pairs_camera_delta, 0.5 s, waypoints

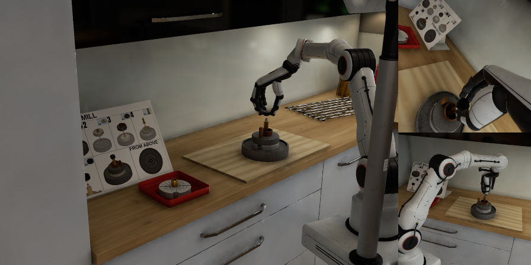R 282 -90 2079, 0 95 32, -94 -11 31, 27, tips 21 43 176, 30 91 178, 6 91 178, -18 86 173, -39 89 155. Base. Camera 783, 0 -95 -32

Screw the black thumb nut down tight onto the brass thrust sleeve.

position x=+0 y=+16 z=+5 grip=-15 thumb thumb_x=+0 thumb_y=+11 thumb_z=-3 index index_x=+0 index_y=-6 index_z=-1 middle middle_x=+0 middle_y=-6 middle_z=-2 ring ring_x=+0 ring_y=+0 ring_z=+0 little little_x=+0 little_y=+1 little_z=+0 | base forward=+0 left=+0 turn_left=+0.0
